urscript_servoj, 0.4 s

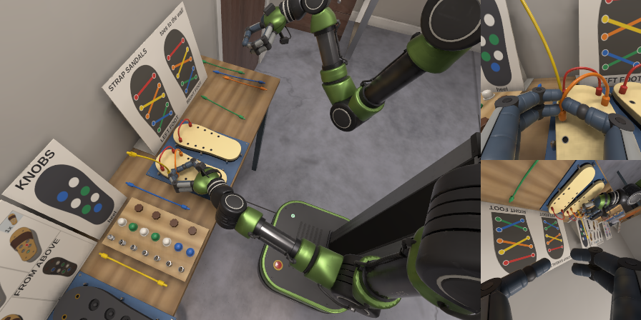R joints 32 7 131 35 -90 -121, 527 -283 1079, 49 74 -46, -70 65 30, 26, tips 0 -22 129, 12 21 131, -12 21 131. L joints -10 -11 101 63 -33 23, 607 105 882, 99 2 -17, 0 -99 -17, 0, tips 0 10 129, 12 -7 131, -12 -7 130. Torso joints 598. Base. Camera 304 363 1586, 16 -46 -87, -93 -37 3
servoj([0.5636, 0.1253, 2.2915, 0.6035, -1.5682, -2.1176]) # right
rq_move(202) # right
set_thumb([0.000, -0.022, 0.129]) # right
set_index([0.012, 0.021, 0.131]) # right
set_middle([-0.012, 0.021, 0.131]) # right
servoj([-0.1673, -0.1855, 1.7705, 1.0940, -0.5714, 0.3933]) # left
rq_move(255) # left
set_thumb([0.000, 0.010, 0.129]) # left
set_index([0.012, -0.007, 0.131]) # left
set_middle([-0.012, -0.007, 0.130]) # left
set_torso([0.598])
set_base([0.000, 0.000, 0.0000])

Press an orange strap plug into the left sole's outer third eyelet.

servoj([0.5613, 0.1280, 2.2880, 0.6013, -1.5680, -2.1165]) # right
rq_move(201) # right
set_middle([-0.012, 0.022, 0.130]) # right
servoj([-0.1659, -0.1821, 1.7293, 1.1433, -0.5583, 0.3366]) # left
set_thumb([0.000, 0.001, 0.124]) # left
set_index([0.012, 0.001, 0.126]) # left
set_middle([-0.012, 0.000, 0.127]) # left
set_base([0.000, 0.000, -0.0001])
